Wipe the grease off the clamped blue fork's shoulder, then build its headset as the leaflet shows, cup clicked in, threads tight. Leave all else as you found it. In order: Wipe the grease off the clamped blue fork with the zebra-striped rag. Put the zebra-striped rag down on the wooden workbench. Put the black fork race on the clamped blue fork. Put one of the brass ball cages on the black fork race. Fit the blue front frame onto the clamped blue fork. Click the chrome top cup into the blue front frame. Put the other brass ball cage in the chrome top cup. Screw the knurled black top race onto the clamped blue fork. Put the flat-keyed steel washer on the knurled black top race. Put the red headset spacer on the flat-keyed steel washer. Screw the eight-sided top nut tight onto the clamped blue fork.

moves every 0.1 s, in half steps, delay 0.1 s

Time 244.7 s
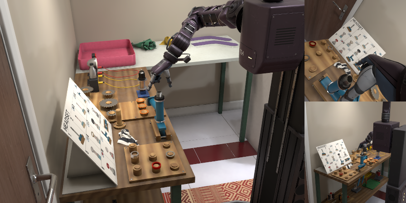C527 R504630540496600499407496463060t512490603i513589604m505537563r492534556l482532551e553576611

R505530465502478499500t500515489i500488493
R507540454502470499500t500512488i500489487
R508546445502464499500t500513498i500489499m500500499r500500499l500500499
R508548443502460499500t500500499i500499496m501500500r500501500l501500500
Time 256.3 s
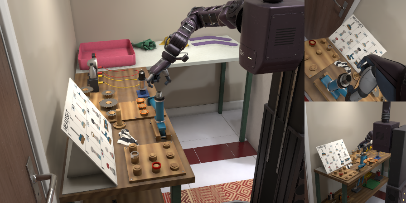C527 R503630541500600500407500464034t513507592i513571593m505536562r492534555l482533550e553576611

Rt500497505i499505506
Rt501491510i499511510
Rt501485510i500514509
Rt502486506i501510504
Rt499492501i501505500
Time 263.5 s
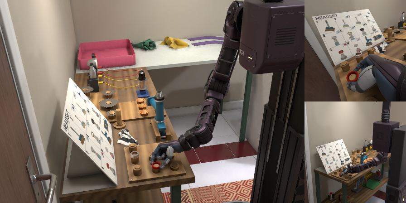C527 R499677472448557437422500563017t512518604i512559605m505537556r492533550l483533545e566636544

R500462503e492498519
R501442517500496500500m500501498r500501499l500501499e492496542
R502434537500490500500e494492569
R503426559500482500500e489480596
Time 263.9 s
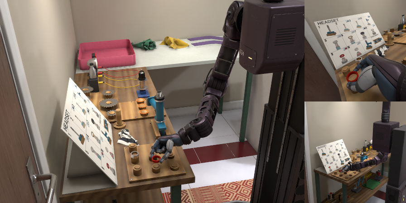C527 R499671474449558436422500563017t512518605i513558605m505537554r492533549l482533544e565635547

R503422574500478500500e484468615
R505418583500476500500i501489497r499501499l500501499e480454626
R505420583498476501500e478442623
R504418582498476501500e478428623
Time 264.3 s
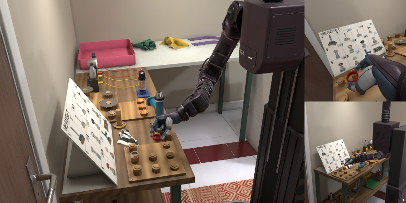C527 R500654489459558430414500550018t512518605i512558605m505538553r492535548l482535543e562630568

R504418582498476501500e478414620
R504418582500476500500t501512498r500501499
R505422583500474500500
R503428587500474500500
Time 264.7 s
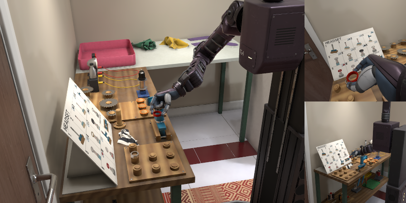C527 R501638505470557424407500536018t512518605i512558605m505538553r491535547l482535543e558614591

R504440594500472500500
R504462604500470500500
R505486606501470502500
R505500583501474502500
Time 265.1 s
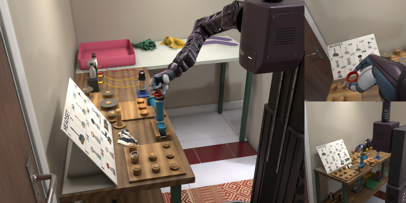C527 R502628523485557419402500518018t512518605i512558605m505538553r491536547l482535543e560589610

R504506553500482500500
R502510532500488500500
R500510528500492500500
R501510527500490500500
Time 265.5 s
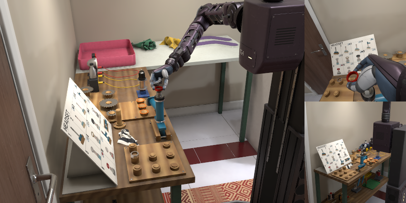C527 R503628534494557418400499507018t512518605i512558605m505538553r491536547l482535543e564574615

R501510527500490500500
R501518527500492500500
R502528524502494499500
R501526517500496500500
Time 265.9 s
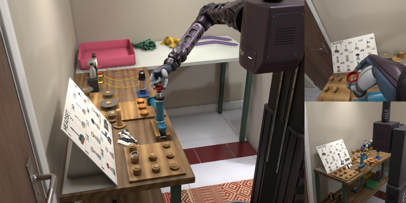C527 R503631540499557418400500500018t512518605i512558605m505538553r491536547l482535543e568574616

R499514506500498500500
hold
hold
hold
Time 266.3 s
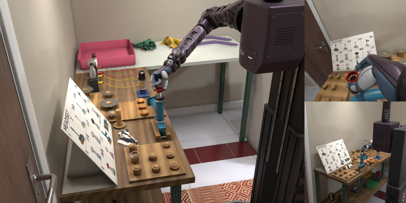C527 R503633542501557418400500499018t512518605i512558605m505538553r491536547l482535543e571578616

R500502497
hold
hold
R498506494
R495508494
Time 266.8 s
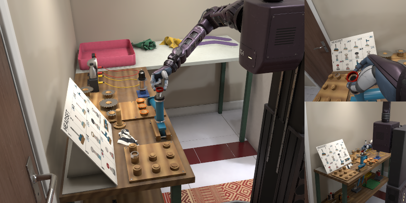C527 R504633542501557418400500499018t512518605i512558605m505538553r491536547l482535543e572578616

R495508494
R499508496
R500508497
R500508497
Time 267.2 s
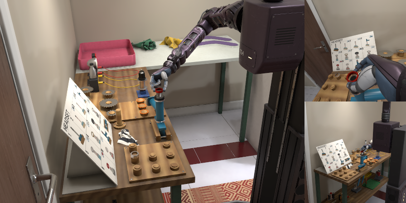C527 R503634542501557418400500499018t512518605i512558605m505538553r491536547l482535543e571579615

hold
R498506497
R499506498
R500508497
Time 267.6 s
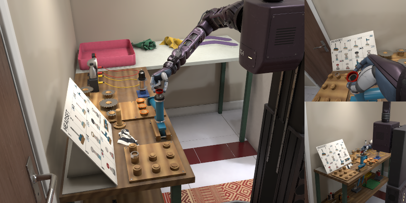C527 R503635542501557418400500499018t512518605i512558605m505538553r491536547l482535543e571580615

R500508497e497498500
R499508496
R498508497
R500510497
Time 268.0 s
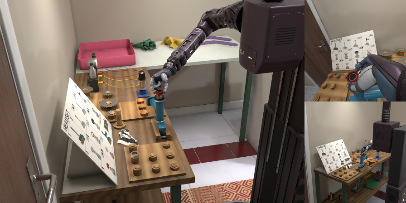C527 R503636542500557418400500499018t512518605i512558605m505538553r491536547l482535543e571581615

R500510497
R500512497
R499510498
R499510498
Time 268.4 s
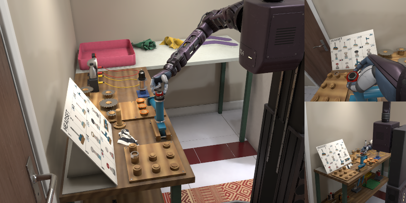C527 R503637542501557418400500499018t512518605i512558605m505538553r491536547l482535543e571582615

R500508497
hold
hold
Rt500511498i502490498
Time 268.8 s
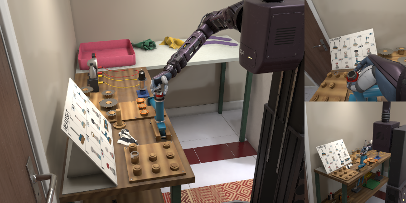C527 R503639542501557418400500499018t512518605i512558605m505538553r491536547l482535543e571583614

Rt500505499i501496499
Rt500499500i500501500
Rt500497500i499502500
Rt500495500i499504500
